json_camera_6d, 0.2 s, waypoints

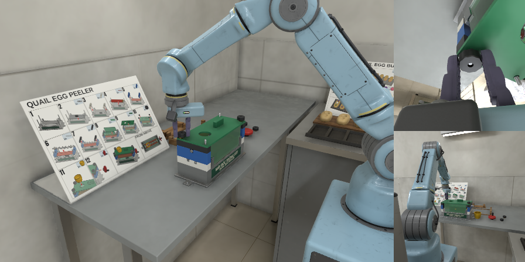R -58 5 846, 0 92 39, 99 -6 13, 25. Base. Camera 474, 0 -93 -38
{"arm": {"position": [-0.058, 0.005, 0.846], "rotation": [-0.144, -0.384, 0.912, 0.990, -0.058, 0.132], "gripper": 0.025}, "base": [0.000, 0.000, 0.000]}

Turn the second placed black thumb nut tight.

{"arm": {"position": [-0.057, 0.003, 0.846], "rotation": [0.034, -0.384, 0.923, 0.999, 0.010, -0.033], "gripper": 0.000}, "base": [0.000, 0.000, 0.000]}
